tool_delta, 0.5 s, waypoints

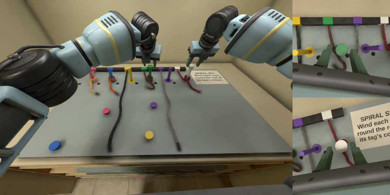R 252 262 490, -1 93 36, 100 0 3, 44. L 19 262 487, 12 87 49, 97 0 -24, 44. Base. Head -3 47. Camera 1194, 0 73 68, 100 0 0

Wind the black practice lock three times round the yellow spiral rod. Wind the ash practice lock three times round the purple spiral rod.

R401452471501487492494 L400481452501482496496 B500500500 E500499
